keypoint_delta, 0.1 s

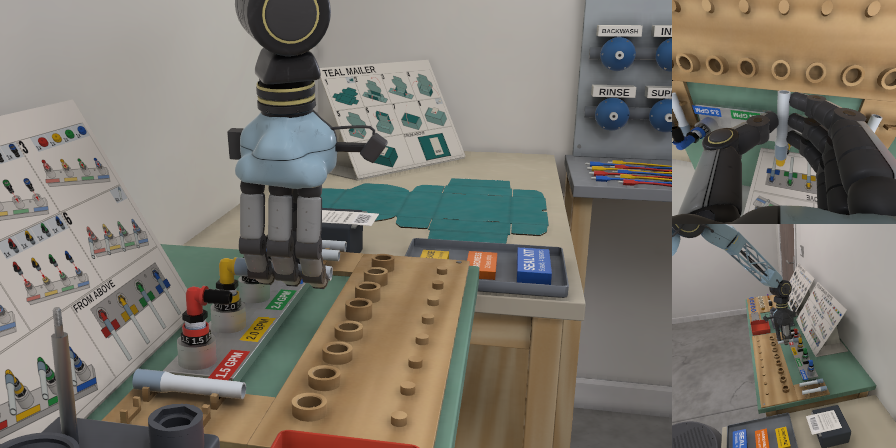R -46 283 832, 3 99 14, -21 14 -97, 10, tips 0 -19 175, 30 14 178, 0 14 178, -30 14 178. Camera 375, 0 28 96, 100 0 0

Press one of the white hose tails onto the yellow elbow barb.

R502500500501500504499501496t500499500i500501500m500501500r500501500
